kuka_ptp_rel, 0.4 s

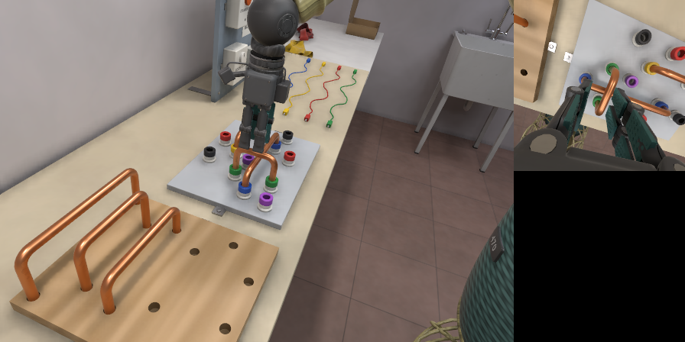R joints 141 22 40 113 131 56 49, 650 -61 124, 1 0 -100, 15 -99 0, 34. Torso joints 563. Camera 415 516 479, 29 -76 -58, -89 -43 12

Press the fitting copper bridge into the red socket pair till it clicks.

PTP_REL {A1 -5.00, A2 -4.05, A3 9.18, A4 -5.76, A5 -1.29, A6 5.14, A7 -17.66}
